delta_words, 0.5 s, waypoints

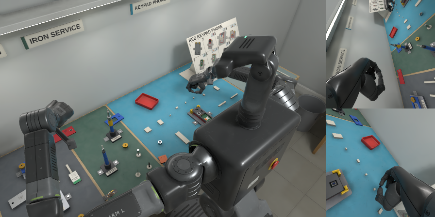R 180 902 1014, 0 100 0, -93 0 37, 0, tips 17 35 106, 19 55 108, 6 44 67, -10 41 60, -21 40 55. L -362 653 568, -49 83 28, -45 3 -89, 0, tips 17 -39 106, 20 -51 107, 6 -44 68, -10 -42 60, -22 -40 55. Base. Camera 1743, 1 71 70, 100 -1 0

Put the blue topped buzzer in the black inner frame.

R right 8 up 20 near 39 tipaway 0 open 1t500503499i500498499m500500500r500500500l500500500 L away 1 tipaway 0 open 1t500499499i500501499m500500500r500500500l501500499 B500500500
